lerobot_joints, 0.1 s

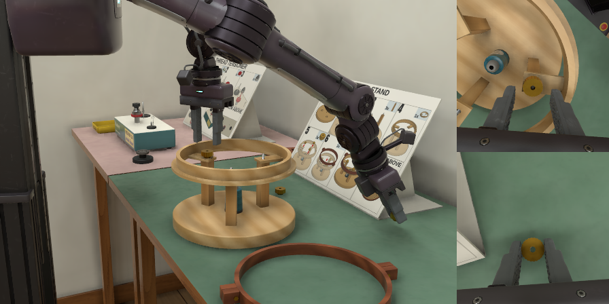R joints 66 15 -101 42 -34 -15 -70, 697 -148 45, 48 3 -88, 6 -100 0, 26. L joints 117 -3 -131 119 -42 5 -105, 315 1 185, 0 0 -100, -77 64 0, 41. Torso joints 878. Base. Camera 218 -1120 471, 12 95 -27, 99 -13 0
{"right_j1.pos": 65.9, "right_j2.pos": 14.8, "right_j3.pos": -100.6, "right_j4.pos": 42.0, "right_j5.pos": -34.4, "right_j6.pos": -15.2, "right_j7.pos": -69.6, "right_grip.pos": 23, "left_j1.pos": 116.5, "left_j2.pos": -3.2, "left_j3.pos": -130.9, "left_j4.pos": 119.0, "left_j5.pos": -41.8, "left_j6.pos": 5.2, "left_j7.pos": -105.2, "left_grip.pos": 37, "t1.pos": 877.9, "forward.pos": 0.0, "left.pos": 0.0, "turn_left.pos": 0.0}

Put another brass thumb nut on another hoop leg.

{"right_j1.pos": 68.4, "right_j2.pos": 20.9, "right_j3.pos": -100.3, "right_j4.pos": 57.3, "right_j5.pos": -37.2, "right_j6.pos": -20.6, "right_j7.pos": -67.2, "right_grip.pos": 12, "left_j1.pos": 118.8, "left_j2.pos": 0.6, "left_j3.pos": -129.7, "left_j4.pos": 121.8, "left_j5.pos": -42.3, "left_j6.pos": 5.8, "left_j7.pos": -102.7, "left_grip.pos": 37, "t1.pos": 877.9, "forward.pos": -0.1, "left.pos": 0.1, "turn_left.pos": 0.0}
